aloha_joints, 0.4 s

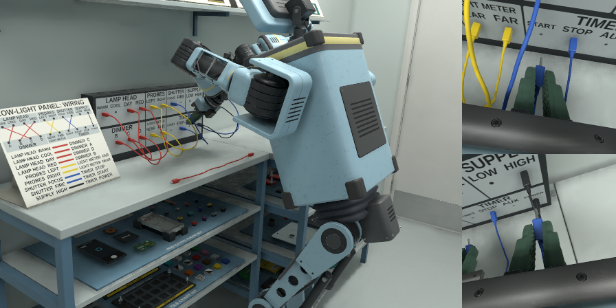R joints 146 47 -118 116 70 -66 -103, 569 -237 1076, 62 -4 -78, -7 -100 0, 11. L joints 128 -7 -116 84 62 -73 -82, 582 -73 977, 71 10 -70, 0 -99 -14, 11. Torso joints 438. Base. Camera -549 1260 1338, 55 -79 -27, -81 -58 5
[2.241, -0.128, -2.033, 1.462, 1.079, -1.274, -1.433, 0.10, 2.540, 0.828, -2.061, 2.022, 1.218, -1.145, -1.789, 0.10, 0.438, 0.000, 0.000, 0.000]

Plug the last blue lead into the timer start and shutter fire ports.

[2.122, -0.191, -2.100, 1.242, 0.997, -1.244, -1.558, 0.00, 2.511, 0.784, -2.044, 1.898, 1.257, -1.082, -1.913, 0.00, 0.437, 0.000, 0.000, 0.000]
